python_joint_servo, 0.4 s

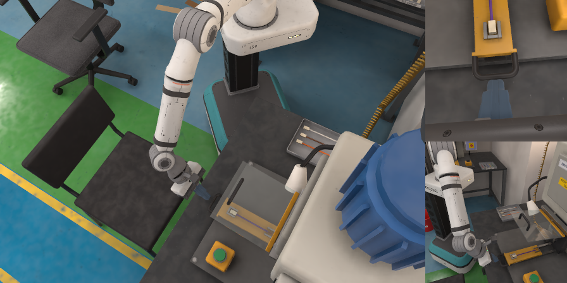R joints 42 66 74 48 50 58, 632 -344 68, 40 41 -82, 71 -71 -1, 0. Torso joints 589. Camera 1015 -321 1219, -44 4 -90, 25 97 -8
arm.servo_j([0.733, 1.151, 1.284, 0.841, 0.877, 1.017])
arm.gripper.move(0.000)
torso.move(0.589)

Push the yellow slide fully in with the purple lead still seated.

arm.servo_j([0.743, 1.201, 1.259, 0.848, 0.865, 0.989])
